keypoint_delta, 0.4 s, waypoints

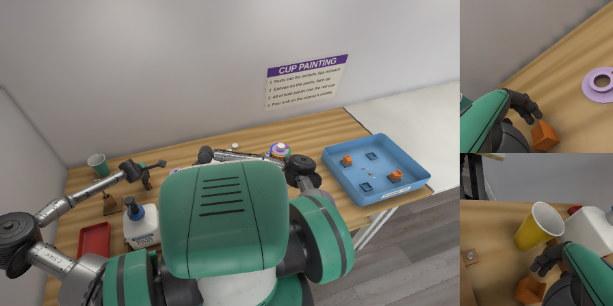R -153 807 490, 0 100 2, -61 1 -79, 51, tips 15 14 124, 24 80 126, 7 80 125, -10 40 66, -22 39 60. L -366 806 615, 0 100 0, 36 0 -93, 50, tips 15 -14 124, 24 -79 125, 6 -79 125, -10 -40 66, -21 -39 59. Base. Camera 848, -2 72 69, 100 3 0

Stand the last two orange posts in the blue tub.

R500506500497499497503499504t500500500m500500500r500500500l500500500 L499508500500500501500500501t500499500l500500500 B500500500
